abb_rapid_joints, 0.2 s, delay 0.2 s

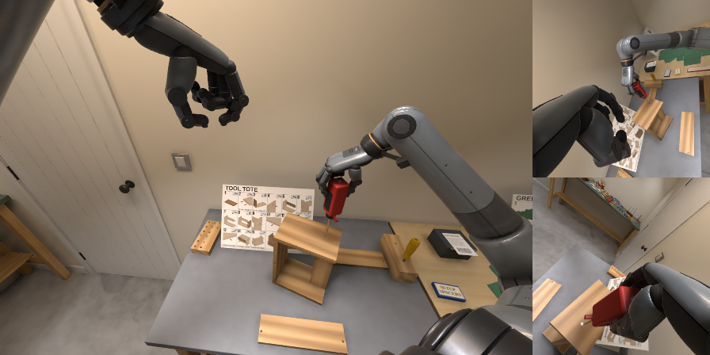R joints -12 68 41 122 100 -92 -26, 421 -423 472, 2 -3 -100, 69 73 -1, 37, tips 13 20 123, 26 72 124, 6 73 124, -14 43 57. L joints 92 25 -26 99 93 -100 15, 425 -116 711, 0 0 -100, -17 98 0, 5, tips 17 -32 107, 25 -61 109, 6 -44 74, -13 -40 66. Torso joints 921. Base. Head -29 34. Camera 129 -44 815, 73 -40 -56, -48 -88 0
T_ROB_R: MoveAbsJ [-12.0,67.6,40.8,121.6,100.3,-91.6,-25.8], vmax, fine, tool0;
T_ROB_R: g_MoveTo 36.6;
T_ROB_R: Set_thumb [13.0,19.6,122.9];
T_ROB_R: Set_index [25.9,72.4,124.4];
T_ROB_R: Set_middle [5.6,72.9,124.2];
T_ROB_R: Set_ring [-13.5,42.8,56.8];
T_ROB_L: MoveAbsJ [92.2,24.7,-26.1,99.1,93.0,-99.8,14.9], vmax, fine, tool0;
T_ROB_L: g_MoveTo 4.5;
T_ROB_L: Set_thumb [17.4,-31.6,107.1];
T_ROB_L: Set_index [25.2,-61.0,109.4];
T_ROB_L: Set_middle [5.6,-44.2,74.5];
T_ROB_L: Set_ring [-13.1,-40.0,66.3];
Set_torso [921.3];
Set_base [0.0,0.0,0.0];
Set_head [-28.7,33.9];

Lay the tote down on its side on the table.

T_ROB_R: MoveAbsJ [-11.8,67.8,41.1,121.5,100.6,-91.9,-25.5], vmax, fine, tool0;
T_ROB_R: g_MoveTo 21.5;
T_ROB_R: Set_thumb [20.1,62.7,106.7];
T_ROB_R: Set_index [23.9,48.5,117.3];
T_ROB_R: Set_middle [5.6,53.0,116.4];
T_ROB_L: MoveAbsJ [92.1,24.7,-26.1,99.2,92.9,-99.7,15.0], vmax, fine, tool0;
T_ROB_L: g_MoveTo 4.6;
T_ROB_L: Set_thumb [17.4,-31.5,107.1];
T_ROB_L: Set_index [25.7,-60.9,109.4];
T_ROB_L: Set_middle [5.6,-44.3,74.6];
T_ROB_L: Set_ring [-13.3,-40.0,66.4];
